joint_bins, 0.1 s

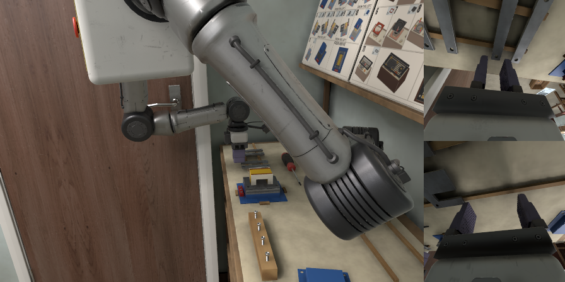R joints 29 32 -59 94 41 -85 68, 438 -176 50, 0 0 -100, -31 -95 0, 77. L joints -8 16 -10 110 14 -99 -2, 339 258 43, 0 0 -100, -30 -95 0, 26. Torso joints 501. Base. Camera -71 -700 489, 29 89 -34, 94 -33 -5

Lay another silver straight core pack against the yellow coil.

128 128 128 128 128 128 128 209 128 128 127 126 127 130 128 70 128 128 128 128
